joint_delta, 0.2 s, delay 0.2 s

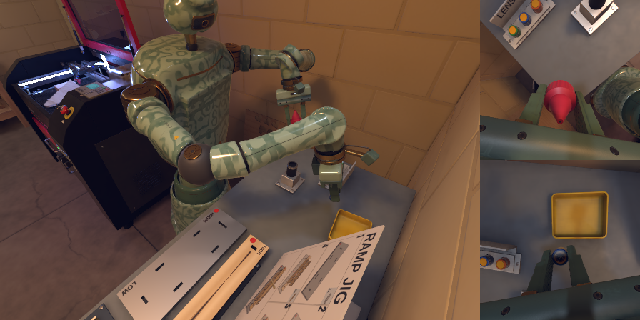R joints 95 26 -73 74 -143 107 2, 659 -157 100, 28 6 -96, 17 -99 -2, 22. L joints 96 32 -71 121 -143 122 156, 460 85 134, 26 -12 -96, -90 -39 -20, 40. Torso joints 250. Base. Camera 666 -639 576, -41 65 -64, 86 50 -4

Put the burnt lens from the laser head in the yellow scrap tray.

R496422506262509413432478 L500500501500501500500461 B500500500
